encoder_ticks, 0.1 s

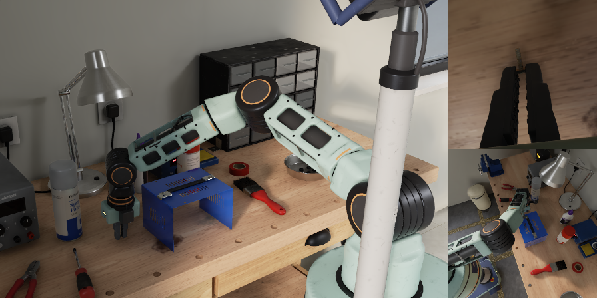R joints 17 75 56 78 -74 58 -112, 696 142 2, 14 -3 -99, -24 -97 0, 7. Torso joints 274. Camera -419 971 884, 61 -68 -41, -74 -68 2
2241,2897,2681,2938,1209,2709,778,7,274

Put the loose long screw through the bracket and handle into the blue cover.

2268,2835,2710,3013,1264,2743,818,4,274
